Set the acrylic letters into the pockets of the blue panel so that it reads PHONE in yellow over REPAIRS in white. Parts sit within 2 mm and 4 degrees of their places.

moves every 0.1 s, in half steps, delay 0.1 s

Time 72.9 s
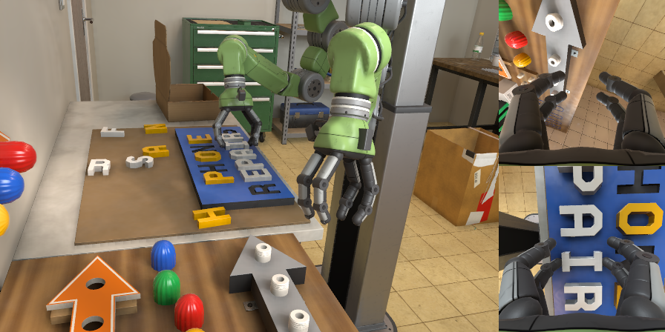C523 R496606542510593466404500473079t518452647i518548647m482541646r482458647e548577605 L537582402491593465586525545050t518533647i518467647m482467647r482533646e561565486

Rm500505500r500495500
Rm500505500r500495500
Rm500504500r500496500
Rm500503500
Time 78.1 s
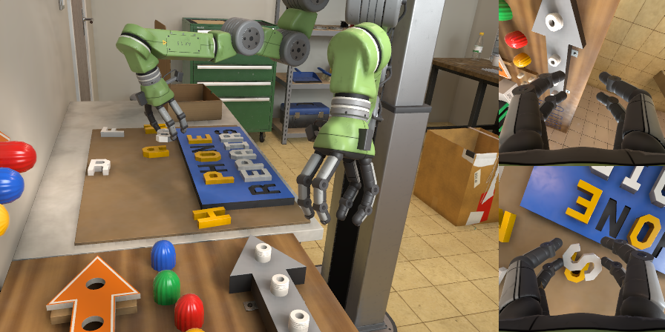C523 R451598544523593528576500435057t518464647i518536647m482538647r482462647e499538571 L537582402491593465586525545050t518533647i518467647m482467647r482533646e561566486

R536500556502426499500e568532533
R535500553502426501500m500492499r500507499e570530540
R535500553500428500500
R539500554501428498500m500492499
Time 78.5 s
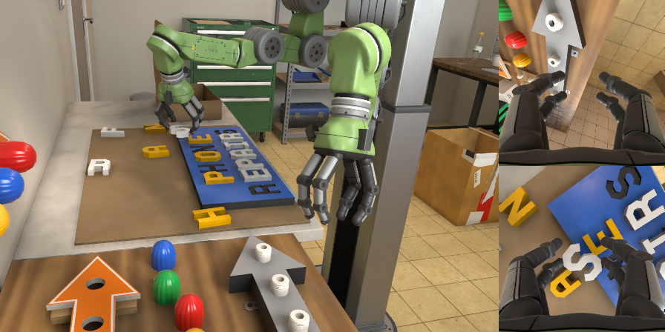C523 R458598557503593536600500491057t518464647i518536647m482538647r482462647e515545580 L537582402491593465586525545050t518533647i518467647m482467647r482533646e561566486

R544500558502428499500
R550502560502428501500r500508499
R556502559502426501500
R564500561502426501500m500491498
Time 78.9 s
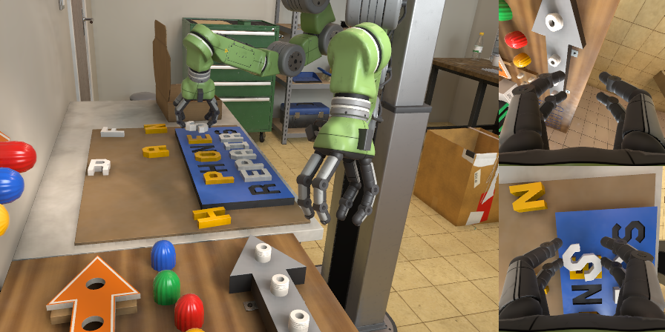C523 R467598567485593534593501537057t518464647i518536647m482538647r482462647e534556594 L537582402491593465586525545050t518533647i518467647m482467647r482533646e561566486

R566500560502428499500
R564506555501436498500r500509499
R557512547501446498500
R541516532500462500500m500491499
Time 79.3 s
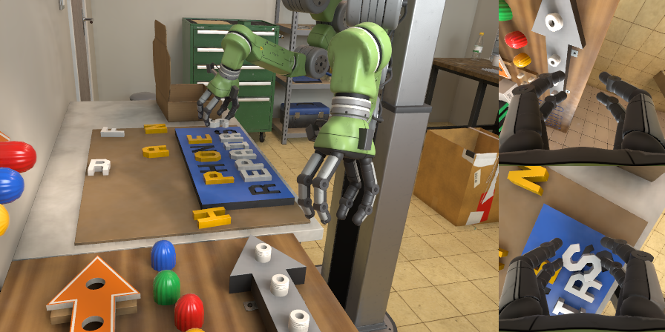C523 R480599578471593524565501576057t518464647i518536647m482538646r482462647e554561612 L537582402491593465586525545050t518533647i518467647m482467647r482533646e561566486

R522518519502478501500
R510512509r500510499
R503504503501498498500m500490499
hold
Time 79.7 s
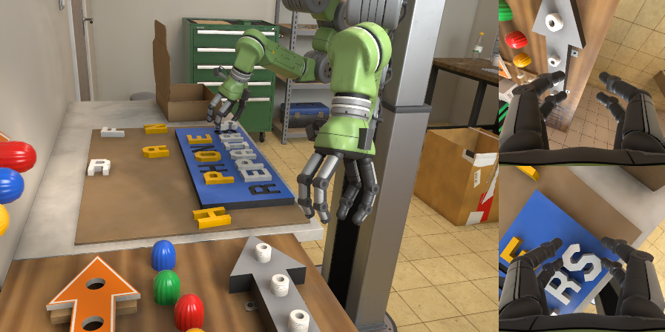C523 R483602581469593521556500583057t518464647i518536647m482538646r482462647e559564616 L537582402491593465586525545050t518533647i518467647m482467647r482533646e561566486

R500500500
Rr500511499e490546493
hold
Re491546493
R499504502m500489499e500508500
R499512502499496502500
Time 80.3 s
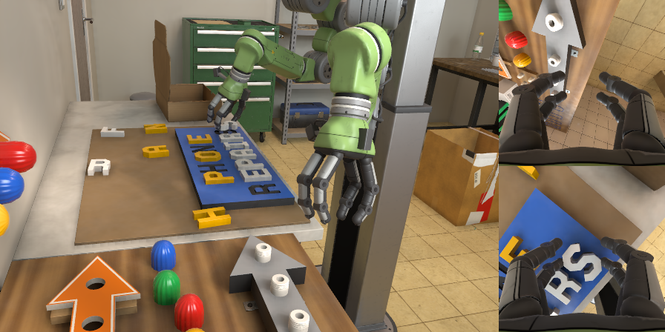C523 R482602581469593521556500583057t518464647i518536647m482538647r482462647e559564615 L537582402491593465586525545050t518533647i518467647m482467647r482533646e561567486

R501516502r500511499
R501512502
R501510502r500512498
R499508502m500488499
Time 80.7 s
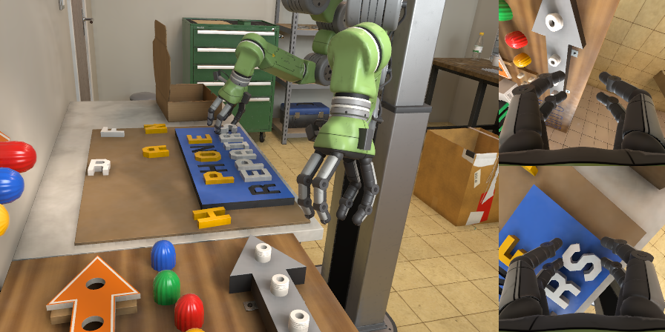C523 R482605581468592521555500584057t518464647i518536647m482538647r482462647e560566616 L537582402491593465586525545050t518533647i518467647m482467647r482533646e561567485

R500506500
Rr500512498
Rm500488498
hold
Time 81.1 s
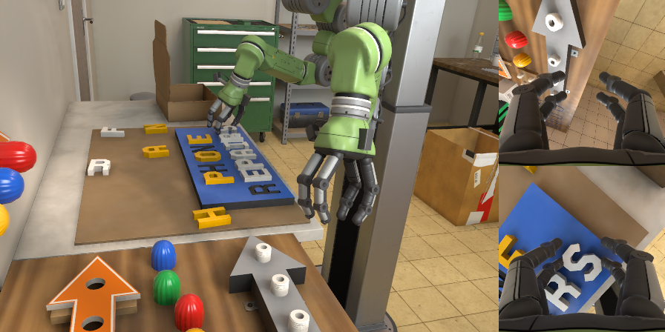C523 R482606581468593521555500584057t518464647i518536647m482538647r482463647e560566616 L537582402491593465586525545050t518533647i518467647m482467647r482533646e561567485

Rr500513498
hold
Rm500487498
Rt500495500i500505500m500492499r500508499
Rt500490500i500510500m500498499r500502499
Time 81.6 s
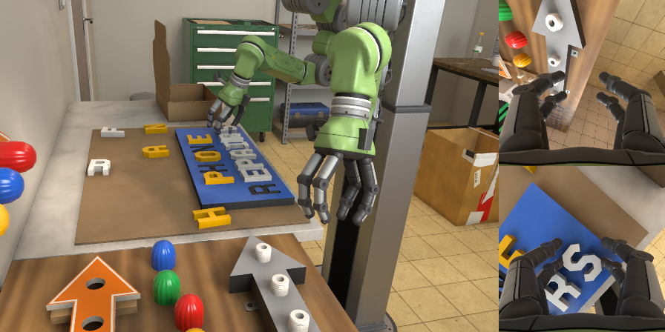C523 R482606581468593521555500584059t518462647i518537647m482538647r482462647e560566616 L537582402491593465586525545050t518533647i518467647m482467647r482533646e561567485

Rm500500499r500500499
Rm500502500r500499500
R501500502500500500500m500503500r500498500
Rm500504501r500497500
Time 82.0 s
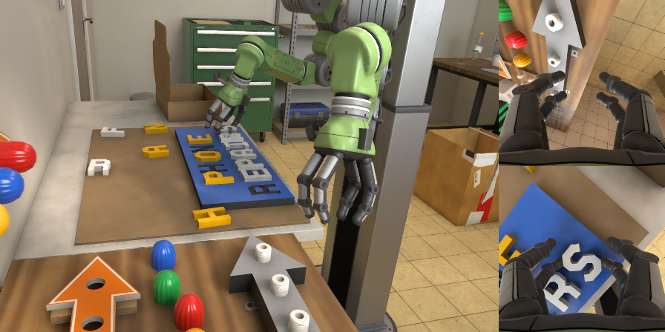C523 R482606581468593521555500584076t518454647i518546647m482539646r482460646e560566616 L537582402491593465586525545050t518533647i518467647m482467647r482533646e561567485

Rm500505501r500496500
Rm500505500r500495500
Rm500506500r500496500
Rm500506500r500497500
Rm500505500
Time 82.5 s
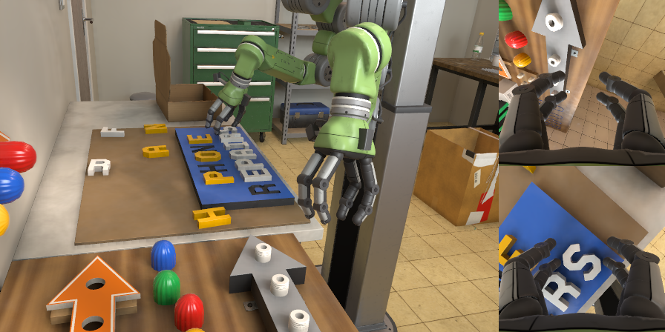C523 R483606581468593521555500584076t518454647i518546647m482546647r482454646e560566616 L537582402491593465586525545050t518533647i518467647m482467647r482533646e561567485

hold
R499490502
R499462502
R497446495496500499500m500499500
R487460480490502493500
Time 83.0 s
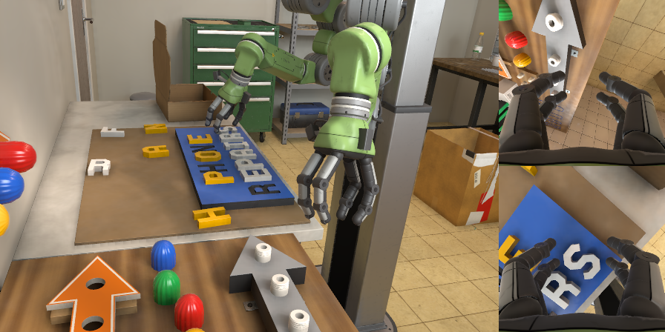C523 R482599581469593520555501584076t518454647i518546647m482548647r482454646e559564615 L537582402491593465586525545050t518533647i518467647m482467647r482533646e561567485

R470480465481506486500m500498500
R450492449474512480500
R430498447472516480500
R415498470477520485500
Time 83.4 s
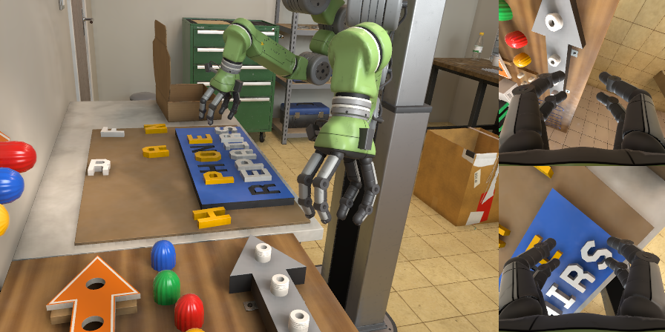C523 R475597572480598508560506579076t518454647i518546647m482547646r482454646e546564603 L537582402491593465586525545050t518533647i518467647m482467647r482533646e561567485

R407498493484526491500
R405500505488530492500
R403502514490534493500
R398502532493538494500
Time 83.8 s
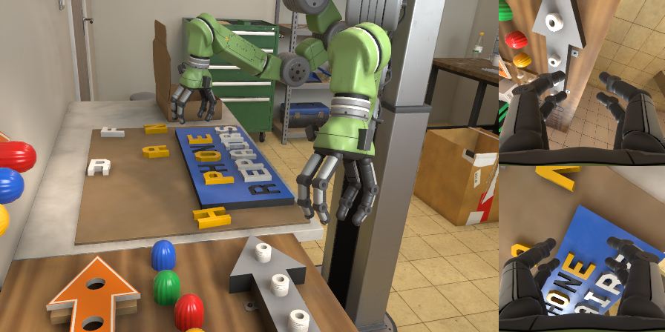C523 R455597569489599500575508565076t518454647i518546647m482547647r482454646e526563595 L537582402491593465586525545050t518533647i518467647m482467647r482533646e561567485

R402508547496540493500
R407522567498540491500
R422532572500534492500
R449532556500524494500
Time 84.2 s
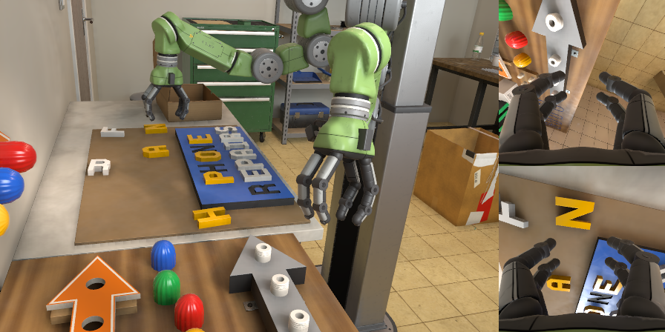C523 R433601582498600499592502539076t518454647i518546647m482547647r482454646e507561594 L536582402491593465586525545050t518533647i518467647m482467647r482533646e561567485

R474524534501514496500
R492514514
hold
hold
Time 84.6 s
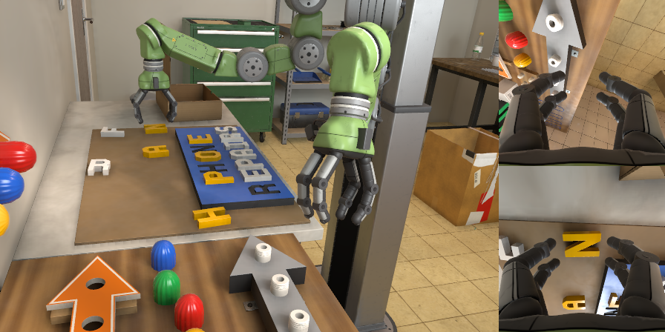C523 R429605586500600499594500533076t518454647i518546647m482547647r482454646e504561595 L536582403491593465586525545050t518533647i518467647m482467647r482533646e561567485

Re494512500
R501500502
hold
hold
